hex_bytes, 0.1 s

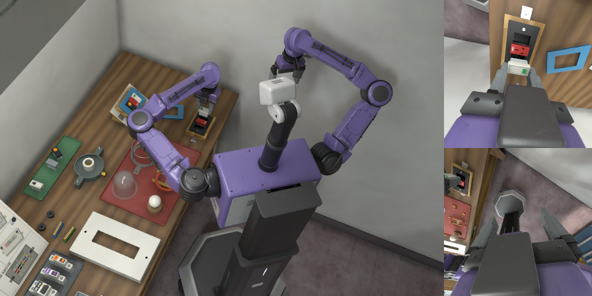R 394 1306 1221, 0 100 0, 96 0 29, 94. L 117 1535 1248, 0 100 0, -94 0 35, 43. Base. Camera 1632, 10 82 56, 99 -12 0

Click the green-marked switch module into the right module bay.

8008008008008008000007FE7FF807800800800A6F800800800
